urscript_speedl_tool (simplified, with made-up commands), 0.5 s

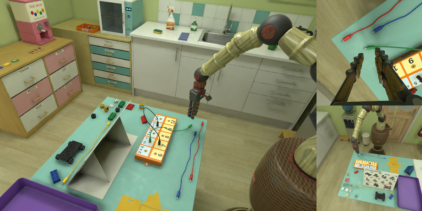R 269 776 962, 0 100 0, -72 0 -69, 30. Base. Camera 887, 4 60 80, 100 -6 0

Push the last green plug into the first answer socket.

speedl(in_tool([0.000, 0.001, -0.001, 0.00, 0.00, 1.95]), a=5)
rq_move(197)
set_base([0.000, 0.000, 0.000])
